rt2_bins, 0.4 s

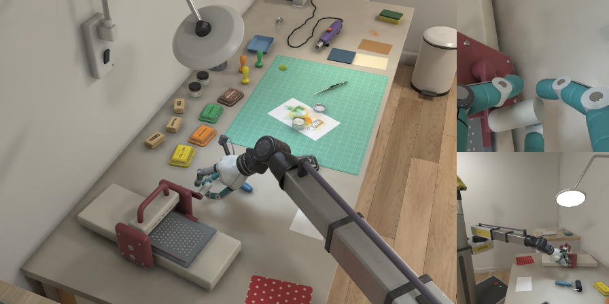R 250 -879 841, 59 -46 -67, -71 11 -70, 14, tips 0 -19 145, 10 7 144, -11 9 145. Camera 576 77 1822, -29 -70 -65, -92 39 0

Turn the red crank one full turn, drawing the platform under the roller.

0 126 129 147 109 112 129 226 128 126 128 129 129 128 125 129 127
